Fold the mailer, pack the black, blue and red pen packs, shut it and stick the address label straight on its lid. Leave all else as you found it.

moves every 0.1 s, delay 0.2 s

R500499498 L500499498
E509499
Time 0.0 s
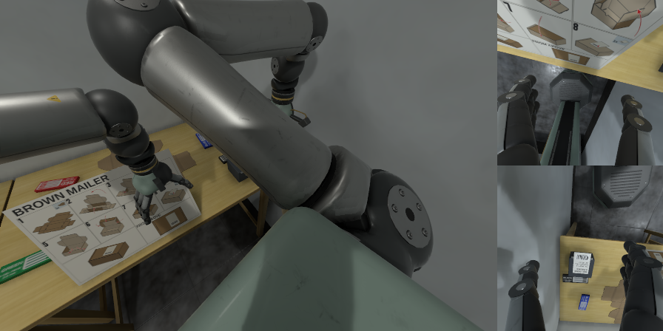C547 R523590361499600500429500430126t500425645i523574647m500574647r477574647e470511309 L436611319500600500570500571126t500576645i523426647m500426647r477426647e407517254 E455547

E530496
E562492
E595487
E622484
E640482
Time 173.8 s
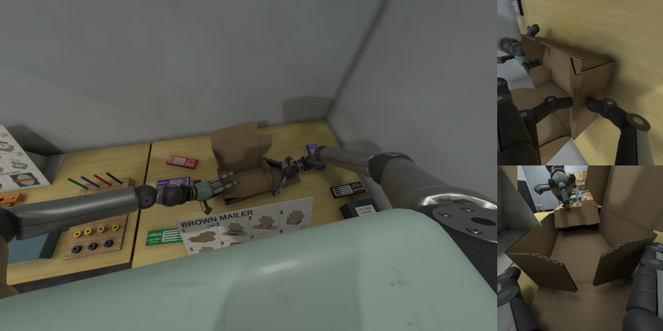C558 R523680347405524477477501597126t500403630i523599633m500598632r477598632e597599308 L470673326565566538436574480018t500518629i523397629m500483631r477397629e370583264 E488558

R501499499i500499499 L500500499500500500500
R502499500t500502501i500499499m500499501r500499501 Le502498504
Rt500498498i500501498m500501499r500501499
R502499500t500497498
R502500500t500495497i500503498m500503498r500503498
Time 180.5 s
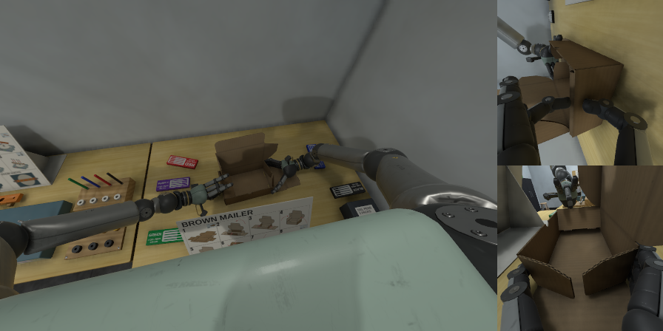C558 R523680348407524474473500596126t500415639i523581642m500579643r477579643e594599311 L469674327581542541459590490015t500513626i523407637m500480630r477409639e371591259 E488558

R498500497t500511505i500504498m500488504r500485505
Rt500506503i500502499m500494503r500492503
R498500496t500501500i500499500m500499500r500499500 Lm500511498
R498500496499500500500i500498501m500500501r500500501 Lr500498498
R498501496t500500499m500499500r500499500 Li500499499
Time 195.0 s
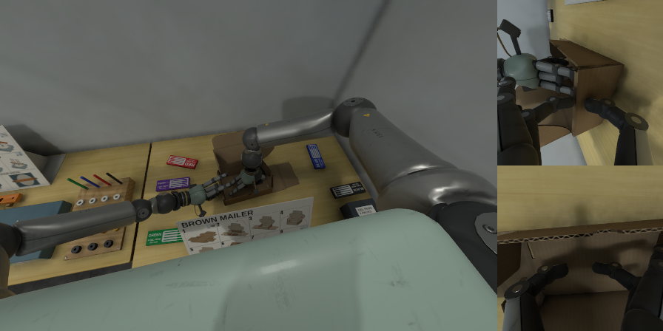C558 R504682337500600500404500473032t500474629i523603629m500524630r477602630e567575332 L468673325580544541457590487012t500515628i523404635m500485631r477404634e370589257 E488558

Lt500496499i500505504m500508496r500505503
R502497501500499500500 L501498499i500504503r500505504
R507484506500495500500 L500497499500498501500t500498500i500500499m500505497r500501500
R512468512500492500500 L500495498500496502500t500501501i500493494m500501498r500493495
R519461514 L500495497500496502500t500506502i500489492m500494500r500488491
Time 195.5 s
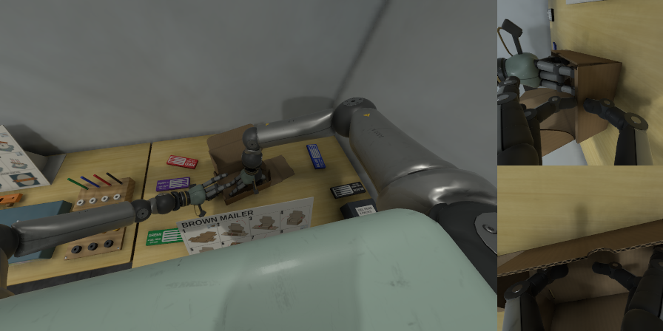C558 R504682337500600500404500472032t500474629i523603629m500524630r477602630e567575332 L468672325580543541458590487008t500514627i523409638m500488631r477409638e369588257 E488558

R526460512500498500500m500499500r500501499 L500495498499496503500t500503502i500492495m500497500
R535467513500499501500t500502499i500498501m500497499r500500499e533475496 L499496498496498506500t500506501i500495496m500495500
R541477516499500502500t500503499i500496503m500496499r500500499 L499496498494501510500t500502501i500498498m500499500r500498498
R544487520498500505500t500501499i500498502m500498499 L498497499493503512500t500504500m500496500
R544495521497500508500t500499500i500501500m500502500r500504496 L498497499493504513500t500505500m500495500
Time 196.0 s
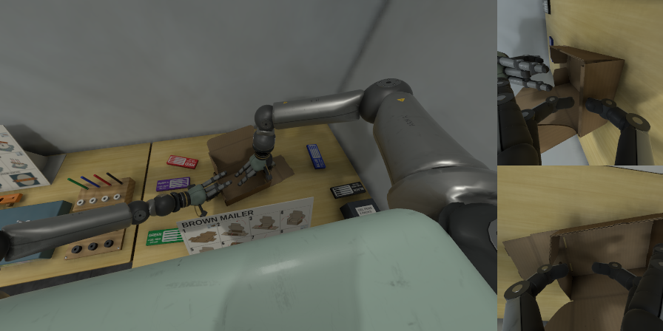C558 R515663344500600500406500465031t500475629i523602629m500524630r477601631e581562332 L467670325575549545454587482015t500517629i523399630m500484631r477398630e368586256 E488558

R544499522496500509500t500494500i500502498m500507501r500504496 L499497498492504513500r500498498e503483521
R543502522496500509500t500497500m500503501 L500497498492503514500t500501500m500499500r500497497
R540511523498500508500t500495501i500501499m500505501 L500498498492502515500t500501500m500499500
R537521522499500506500t500496501i500502498m500504501 L500498498492502514500
R533529520m500504500r500504496 L500497498492502514500
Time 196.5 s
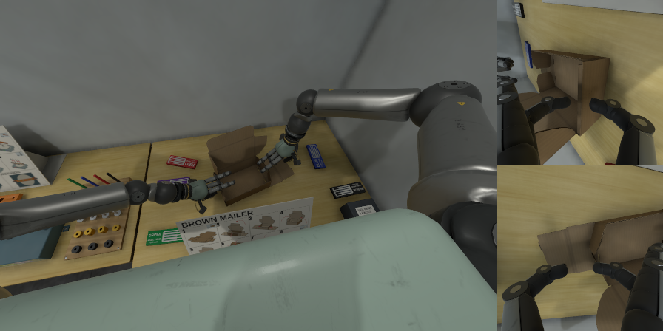C558 R539660355486599494408485465035t500473628i523600632m500526630r477598633e603559322 L466669324562571532433570474025t500522628i523401632m500479631r477400631e368578264 E488558

R527531518i500504496 L500498498492502515500
R515521511i500504496m500501500 L500498499492502515500
R505507503t500499500 L500498499492502515500
Rr500504496e497497503 L499497498492501515500e529486535
L499497497493501515500
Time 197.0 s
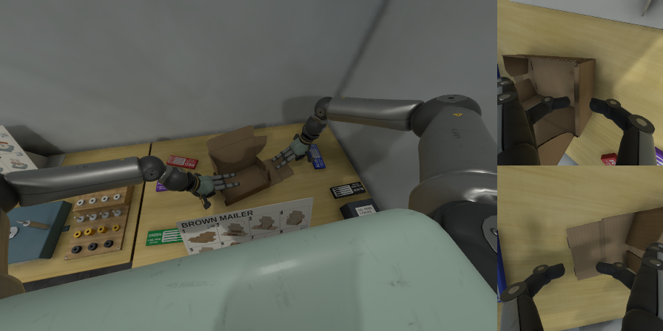C558 R555674365481598492409479465043t500469629i523599632m500530630r477597634e605565319 L465669323541589518417545468026t500522628i523401632m500478631r477400631e375572279 E488558

L499498498493501516500
L499499499493500516500
Rr500504497 L500498499494500516500
L500497499495500515500
L500498499497500509500
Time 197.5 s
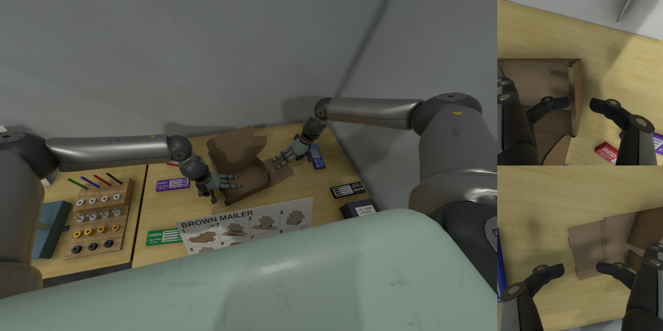C558 R555673365481598493409479465044t500469629i523599632m500530631r477597634e605564319 L465668322517598506408518465026t500523628i523401632m500478631r477400631e392566296 E488558

Rr500504496 L499499499499500503500
hold
Rr500504497
Rr500503498
Rr500503497
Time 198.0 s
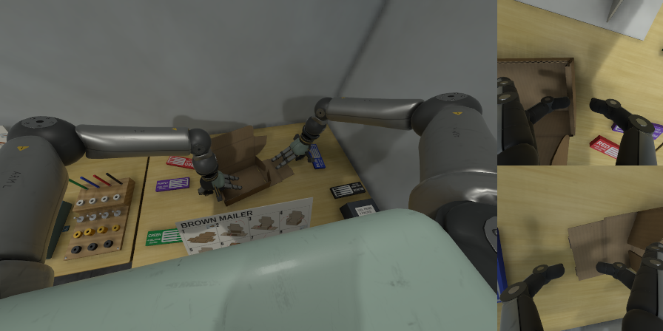C558 R555673365481598493409479465044t500469629i523599632m500530631r477599632e605564319 L464668322500600500406500465026t500523628i523401632m500478631r477400631e402564302 E488558

R499499498 L500500498
Rr500502498
R498498498
hold
hold
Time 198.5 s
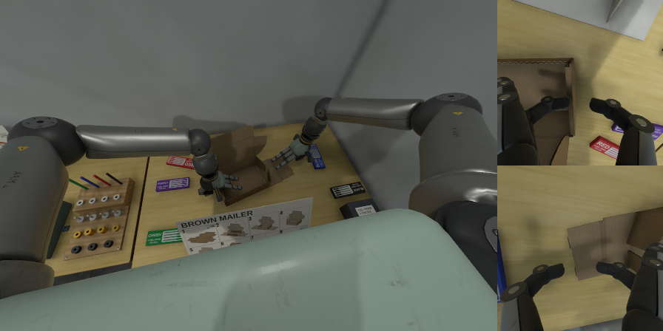C558 R554673365481598493409479465044t500469629i523599632m500530631r477600631e605564319 L464668322500600500406500465026t500523628i523401632m500478631r477400631e402564302 E488558

hold
L502502496500495500500
L503506495500491500500
L502509496500493500500
L500511497
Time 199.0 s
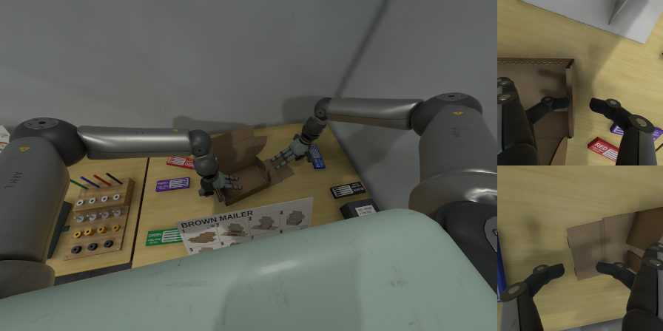C558 R554673365481598493409479465044t500469629i523599632m500530631r477601631e605564319 L464668321500600500408500462026t500523628i523401632m500478631r477400631e402565302 E488558

L499511498
L498512498e502505500
L498511498m500498505e504504501
L497507497m500495508
L496495497m500493510
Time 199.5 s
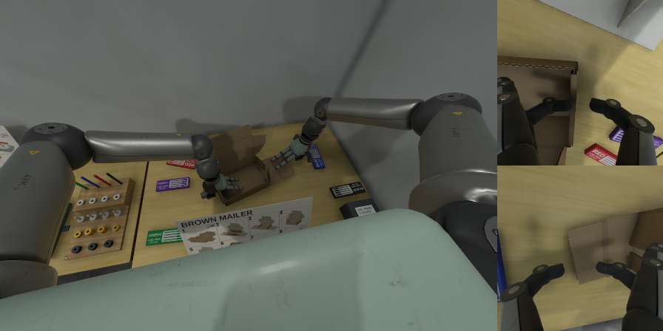C558 R554673365481598493409479465044t500469629i523599632m500530631r477601631e605564320 L465673322500600501410501456021t500523628i523401632m500483624r477400631e403568302 E488558

R498501501 L498485498500500500500m500492509r500498498
R491511510500495500500 L506489502502500496500i500496496m500494506r500497497
R485522517500491500500 L513501505504500492500t500499500m500501500
R488527513500493500500 L509521503502500495500
R495527504 L503536501499500501500t500498500i500497497m500504498r500497498
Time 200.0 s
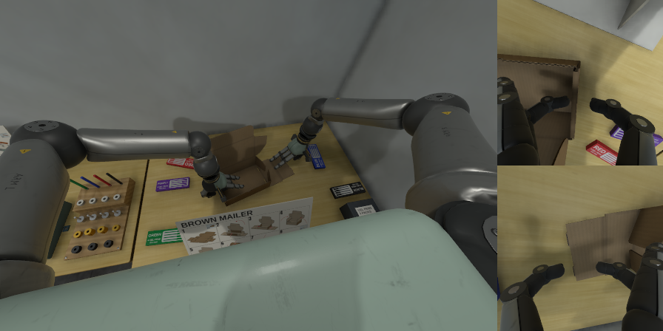C558 R552677368481598492410479461044t500469629i523599632m500530631r477601631e601565321 L467669322504600503410505456027t500523628i523401632m500477633r477400631e401566301 E488558

R500523499 L501535499498500505500t500498500i500497498m500504498r500498498e523518506
R501518498 L501528498498500506500t500499500i500497497m500502499r500498498e524513507
R500509499 L500524498497500506500t500501500
R499506498 L499523498497500506500t500497499i500501500m500506498r500502501
L499514501499500504500t500500501i500499499m500501500r500499500
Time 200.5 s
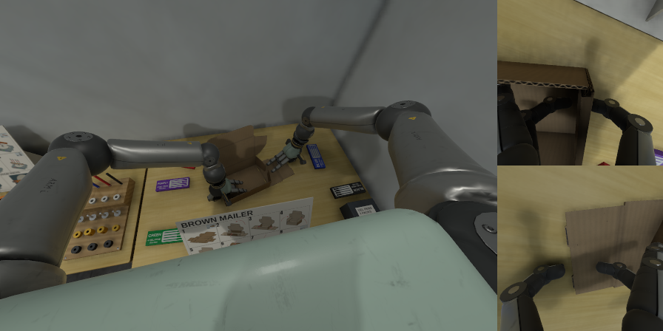C558 R550688371482598492412480457042t500470628i523599632m500530631r477601631e592572325 L469686323500600500410500456021t500521628i523399630m500482630r477398630e408574302 E488558

Rt500498502 Lt500499500m500501500
L498504500499500502500t500496499i500502502m500505499r500503503
Rt500497502 L499504500t500493496i500506505m500510496r500506505
Rt500497503 Lt500494497m500509497
R496504496 Lt500501501i500501502m500494503r500502502
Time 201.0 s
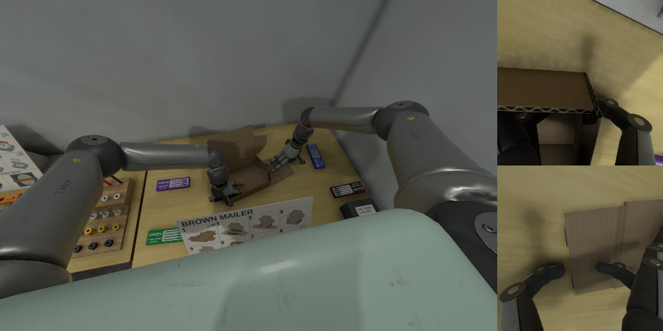C558 R550688372483598492412481457043t500470628i523599632m500530631r477601631e591573326 L469690324498600499410497456014t500519628i523396628m500486628r477396628e413578304 E488558

R494503493t500497503 Lt500503503i500502502m500491505r500502502
R491502491t500497503 Lt500504503i500502502m500490505r500502502
R491502491t500498503 Lt500502501i500502502m500490505
R491501491 Lm500490505
R492500491t500502502i500503497m500498500r500502498 Li500503503m500490505r500503503
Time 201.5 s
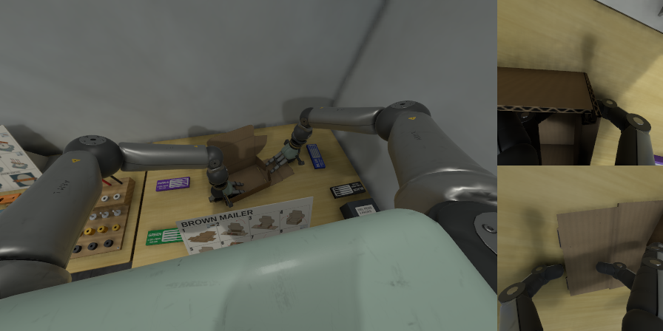C558 R548688370483598492412481457045t500467628i523599632m500530631r477601631e592573326 L469690323498600499410498457013t500518629i523396628m500487628r477396628e413578303 E488558

R493496491498500504500t500505499m500496499r500501499 Lm500489506
R495492491498500507500t500511497i500501499m500490497r500499501 Lr500504504
R494489492500500505500t500518494i500499501m500483493r500496503 Li500503503m500490506
R492488494502500501500t500519493i500495504m500484493r500493505 Li500503503m500490506r500503503
R490489495503500499500t500520492i500494504m500486493r500493505 Li500502502m500491506r500501501
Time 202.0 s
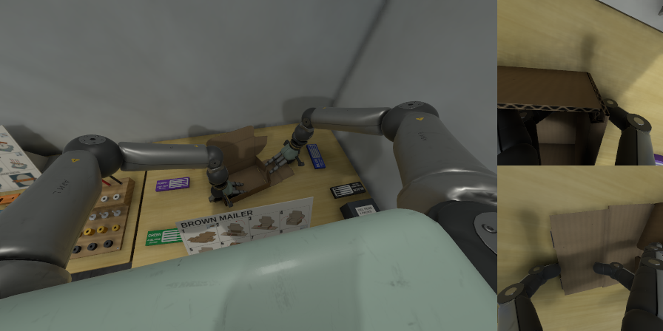C558 R546686367478597492413477458042t500464630i523598634m500523629r477600632e595572324 L469689323498600499410498457018t500519629i523397628m500483629r477397628e412577303 E488558

R489490494504499498500t500517494i500493505m500494498r500493505 Li500503503r500501501
R488491493504499497500t500511496i500494504m500502502r500493504 Lm500492506
R487493493504500496500t500506499i500495503m500509505r500493504 Lt500497499i500501501m500499502
R487495493504500496500t500503500i500498501m500512506r500494503e495495504 Lt500495498i500503502m500504499r500503502
R488495494504500496500t500501500i500501499m500512504r500499501 Lt500493497i500506505m500507497r500507506
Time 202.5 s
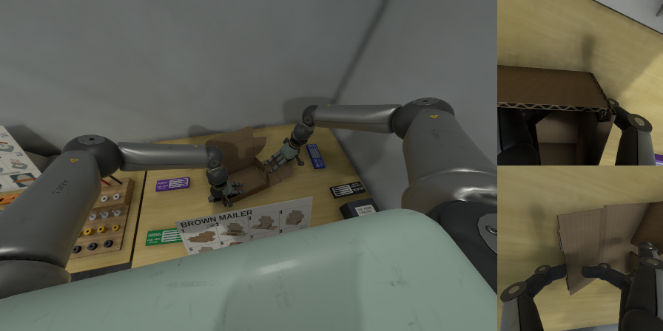C558 R545680367483599499411485456021t500472627i523589640m500510624r477588640e598569323 L468689323498600499410498456020t500520630i523398629m500482630r477397629e412577303 E488558

R490496495503500497500i500503498r500504498
R492497496503500499500t500504499i500504497r500506496 Lm500504499r500506505
R494497497503500499500i500505497r500506496 Lt500499500i500501500m500495503r500499499
R495497497i500504497r500505497
R496497498502500500500i500503498r500504498 Li500501501r500501501
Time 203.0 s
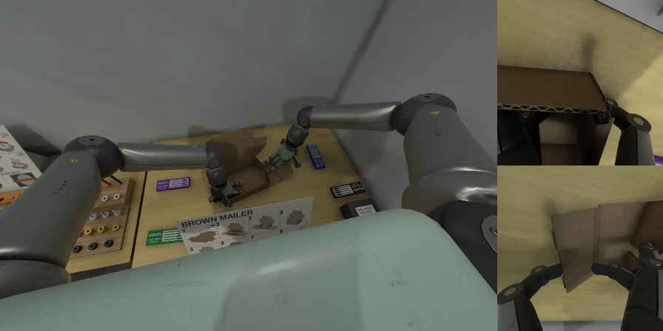C558 R543678366490599506410494456039t500466629i523589639m500523629r477589640e598567324 L469690323498600500410498456012t500519629i523397629m500489627r477397629e412578303 E488558

R496497498502500499500i500503498r500503498 Lm500494503
Lt500499500i500504504m500494504
Rr500502498 Li500503503m500493504r500502502
Ri500502498 Li500503503m500493505
R497499498500500501500i500502498r500501499 Lm500492505
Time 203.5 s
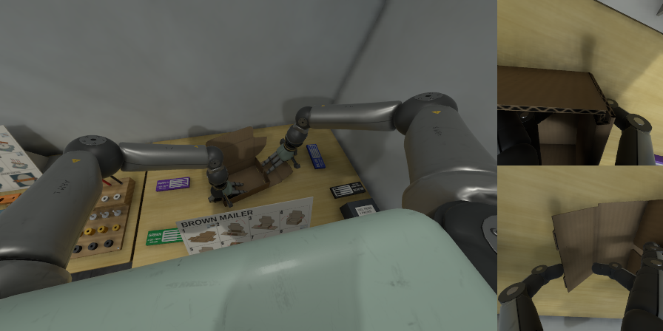C558 R543677366492599509410497456039t500468629i523595636m500524629r477594636e598566324 L469690323498600499410497456015t500519629i523396627m500487628r477395627e413578303 E488558

Ri500501499 Li500504504m500491505
Lt500498500i500503503m500491506
Li500502502m500490506
Li500501501
Lt500498499m500490506
Lm500489507
Lr500502501
Lm500488507
Lm500487507r500504503
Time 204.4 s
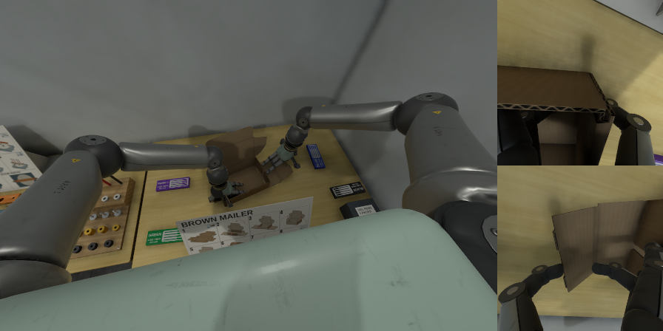C558 R542677366492599509410497456038t500468629i523596635m500524629r477595635e599566323 L469690323497600499410497456016t500519629i523396628m500485629r477396627e413578303 E488558

Lr500505503
Li500502502m500486508r500506505
hold
Lt500497498m500486508r500502501
Li500502501m500485508r500502502
hold
Lt500496498i500502502m500484508
Li500502501r500503503
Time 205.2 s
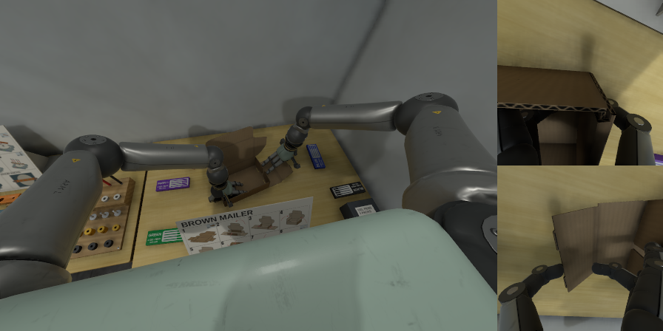C558 R542677366492599509410497456038t500468629i523596635m500524629r477595635e599566324 L469689323497600499410497457017t500520630i523396628m500485629r477397628e413578303 E488558

Li500502501
Lt500496497i500503502m500483508r500504504
Li500503501r500505505
Li500503501r500506506
Li500502501m500483508r500506505
Li500501500r500506505
Li500500499m500483508r500508506
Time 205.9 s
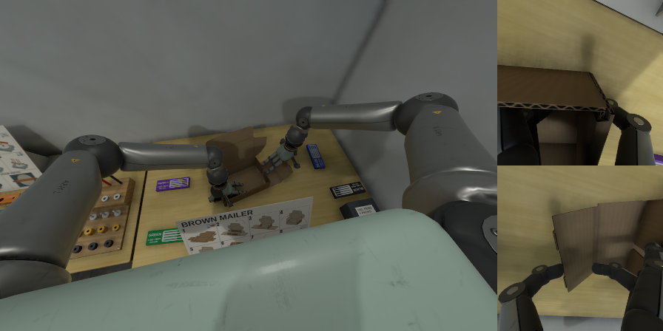C558 R542677366492599509410497456038t500468629i523596635m500524629r477595635e599566324 L469689323498600499410498456017t500519629i523398629m500484630r477397629e413578303 E488558

Li500499498r500509507
Lt500495497i500498497m500484508r500503502
Li500497496m500484508
Li500496495r500502501
Li500495494r500502501
Lt500494496i500495493r500502501
Li500494492m500485508r500502500
Li500493491r500502500
Li500497497r500502500
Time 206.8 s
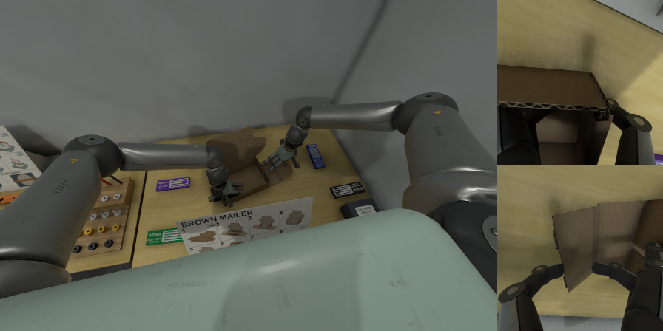C558 R542677366492599509410497456038t500468629i523596635m500524629r477595635e598566324 L469689323498600500410498456020t500520629i523397628m500482630r477399631e412577303 E488558

Lt500494497i500499500r500502499
Lt500493497i500501501r500501499
Li500502502m500486509r500503500
Li500502502r500502499
L500506499r500501499
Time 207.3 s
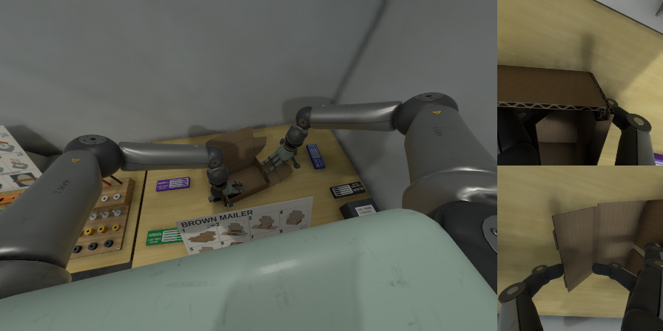C558 R542677366492599509410497456038t500468629i523596635m500524629r477595635e598566324 L469689323497600499410497456020t500519629i523395627m500482630r477399630e413577303 E488558

Lt500493496m500487508
Lr500498498
Lm500487508
hold
Lt500493495
Lr500498499
Lm500488508
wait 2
Lm500489508r500499500
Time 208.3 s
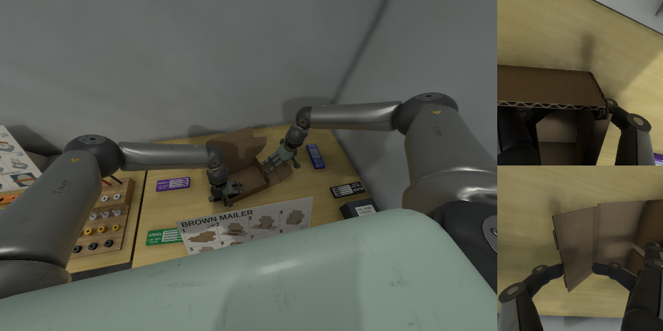C558 R542677366492599509410497456038t500468629i523596635m500524629r477595635e598566324 L469689323497600499410497456019t500519629i523397629m500481631r477399629e413577303 E488558

hold
Lt500493495r500501501
Li500500499m500490508r500500501
Li500500499
Li500501501
Li500502501
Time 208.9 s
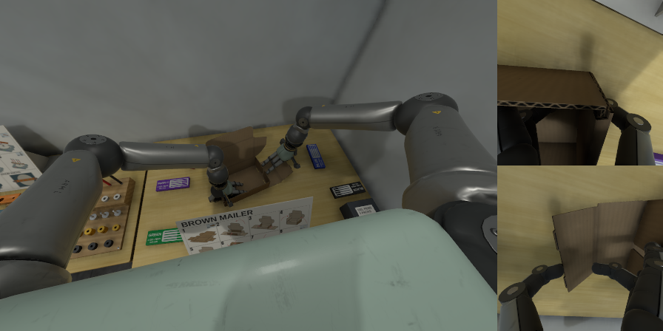C558 R542677366492599509410497456038t500468629i523596635m500524629r477595635e598566324 L469689323497600499410497456019t500519629i523397628m500482631r477397628e413577303 E488558

Li500501501m500491508r500501501
Li500501502r500502501
R497500498500500500500i500499500
R497499497501500499500 Lt500492495r500501500
R497498497501500498500 Li500501501r500501501
R497498497501501498500i500501500 Lm500491508r500499499
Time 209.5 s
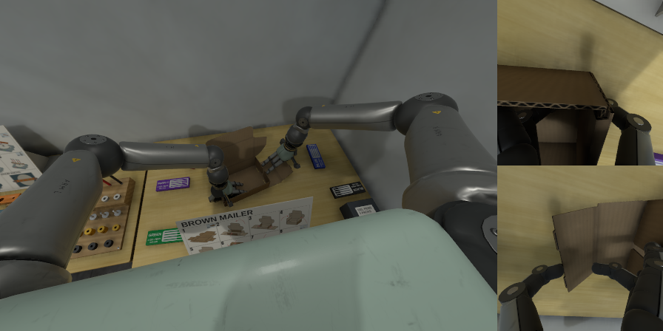C558 R542677366492599510410497456038t500468629i523595635m500524629r477595635e598566324 L469689323497600499410497456019t500519629i523397629m500482631r477397629e413577303 E488558

R497498497501501499500i500501500
R497498497502501499500 Lm500492508r500500501
R497498497502500498500
R498498498501500498500t500506499m500497500
R498498499501501498500i500498501m500496499r500498501
